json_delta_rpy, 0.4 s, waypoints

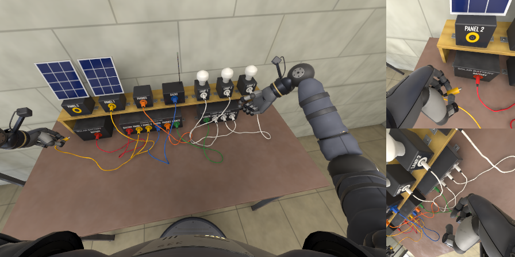R 565 -181 231, -17 95 -26, 28 -20 -94, 7, tips 18 31 106, 18 63 108, 6 44 74, -10 41 66, -21 39 59. L 457 538 122, 10 -48 -87, -72 -64 26, 1, tips 19 -35 105, 19 -57 107, 6 -45 63, -10 -43 56, -22 -41 51. Base. Head 0 53. Camera 125 0 656, 61 0 -80, 0 -100 0

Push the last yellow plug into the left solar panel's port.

{"right": {"position": {"x": -0.2, "y": -0.1, "z": 0.0}, "grip": 0.08, "thumb": {"thumb_x": 0.1, "thumb_y": -0.1, "thumb_z": 0.0}, "index": {"index_x": 0.1, "index_y": -0.2, "index_z": 0.7}, "middle": {"middle_x": 0.0, "middle_y": 0.1, "middle_z": 0.2}, "ring": {"ring_x": 0.0, "ring_y": 0.0, "ring_z": 0.1}, "little": {"little_x": 0.6, "little_y": 0.2, "little_z": -0.2}}, "left": {"position": {"x": 38.8, "y": -8.0, "z": 14.5}, "rotation": {"roll": -1.2, "pitch": 1.8, "yaw": 26.4}, "grip": 0.00, "thumb": {"thumb_x": -0.1, "thumb_y": -5.9, "thumb_z": -3.0}, "index": {"index_x": 1.8, "index_y": 7.6, "index_z": -4.4}, "middle": {"middle_x": 0.0, "middle_y": 0.0, "middle_z": -0.1}, "ring": {"ring_x": -0.2, "ring_y": 0.5, "ring_z": -0.4}, "little": {"little_x": 0.4, "little_y": 0.0, "little_z": 0.0}}}
